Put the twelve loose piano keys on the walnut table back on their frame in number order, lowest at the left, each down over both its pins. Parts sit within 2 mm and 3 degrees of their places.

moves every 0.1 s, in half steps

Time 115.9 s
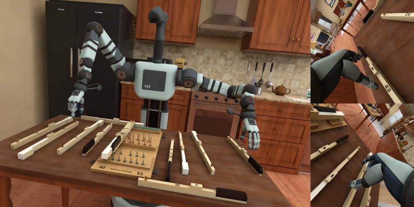C514 R407577477501600501485501401043t513501604i513577605m505536562r492533555e410470540 L618588457500600500501500600080t513510603i518411604m503411605r489410602e629541546

R371500532500502502500
R375502532500504502500e471516525
R390506528e487512495
R410516522e483520490
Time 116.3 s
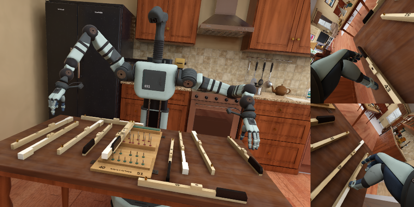C514 R381578483500600501483501401043t513501604i513577605m505536562r492533555e403474546 L617587457500600500501500600080t513510603i518411604m503411605r489410602e629541546

R437538515498502500500e469538489
R463558512e462548486
R483556508e470542485
R496540502e481530488
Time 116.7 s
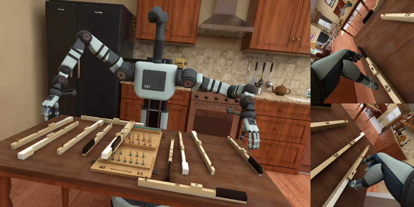C514 R374588485500600500483500402043t513501604i513577605m505536562r492533555e396483544 L617587457500600500501500600080t513510603i518411604m503411605r489410602e629541546

R502520502
hold
hold
hold
hold
